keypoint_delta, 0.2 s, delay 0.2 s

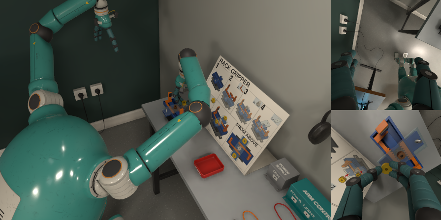R 84 854 987, -1 100 0, -97 -1 24, 13, tips 0 -16 145, 12 15 147, -12 13 146. L -277 676 1200, 0 100 0, 69 0 -72, 126, tips 0 75 145, 12 -74 147, -12 -74 147. Base. Camera 946, 0 68 74, 100 0 0

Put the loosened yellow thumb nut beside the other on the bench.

R499500501486499519518499480t500514494i500488495m500488495 L500500500 B500500500
